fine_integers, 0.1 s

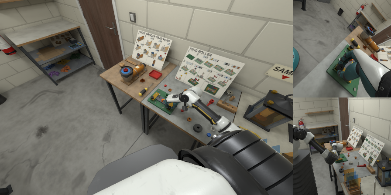R 381 -346 54, 1 -1 -100, 75 66 0, 17, tips 15 31 124, 24 63 125, 7 63 125, -10 43 56, -22 41 51. Base. Head -22 52. Camera 59 -33 701, 57 -23 -79, -38 -93 0
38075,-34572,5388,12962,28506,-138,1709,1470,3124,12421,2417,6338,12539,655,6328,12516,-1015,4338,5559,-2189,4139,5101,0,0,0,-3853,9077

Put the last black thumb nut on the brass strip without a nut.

38112,-34539,5370,13241,28413,-90,237,1847,5392,11609,2181,5060,12132,603,5311,12094,-1028,4368,5528,-2125,4069,5123,0,0,0,-3848,9077
